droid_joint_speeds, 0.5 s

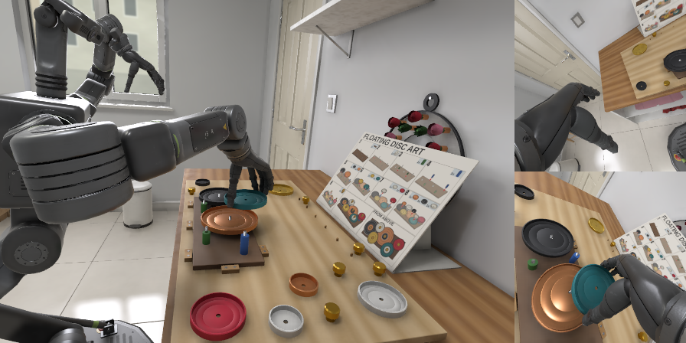R joints 125 77 -109 120 91 -57 14, 453 -288 116, 3 2 -100, 87 49 3, 96, tips 15 -14 122, 21 106 124, 4 105 126, -13 100 122, -28 100 104. L joints 149 65 -73 124 -66 110 -115, 280 248 348, 0 0 -100, -100 0 0, 96, tips 15 12 123, 21 -106 124, 4 -106 125, -13 -107 122, -28 -104 102. Torso joints 217. Base. Camera 158 -883 372, 46 84 -27, 89 -46 7

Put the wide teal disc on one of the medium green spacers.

[0.03, 0.73, 0.19, 0.48, 0.08, -0.30, -0.24, 0.07, 0.000, 0.000, 0.000, 0.000, 0.000, 0.000, 0.000, 0.000, 0.000, 0.000, 0.000, 0.000, 0.000, 0.000, 0.000, 0.00, 0.00, 0.00, 0.00, 0.00, 0.00, 0.00, 0.00, 0.000, 0.000, 0.000, 0.000, 0.000, 0.000, 0.000, 0.000, 0.000, 0.000, 0.000, 0.000, 0.000, 0.000, 0.000, 0.000, 0.000, 0.000, 0.000]
